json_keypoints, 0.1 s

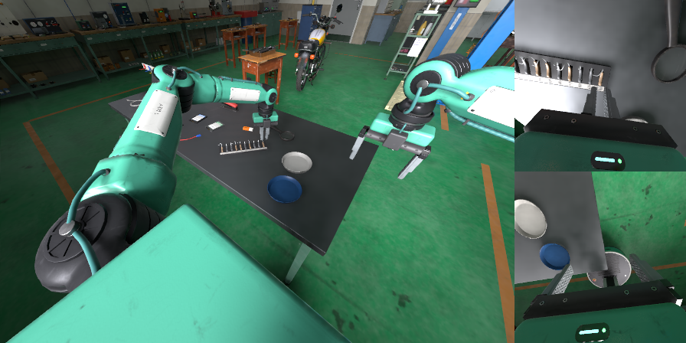R 579 10 252, 0 0 -100, 0 -100 0, 110. L 703 473 68, -1 1 -100, 76 -66 -1, 14. Camera 120 52 569, 54 43 -72, 62 -78 0
{"right": {"points": [579.0, 10.2, 371.7, 578.7, 75.0, 251.6, 578.7, -55.0, 251.8]}, "left": {"points": [704.7, 472.6, 188.3, 716.3, 462.1, 68.1, 690.5, 484.5, 68.5]}}

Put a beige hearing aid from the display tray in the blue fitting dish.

{"right": {"points": [578.0, 10.3, 372.2, 577.9, 75.2, 252.1, 577.8, -54.8, 252.3]}, "left": {"points": [705.6, 473.5, 183.8, 718.8, 463.1, 63.8, 692.7, 485.1, 63.8]}}
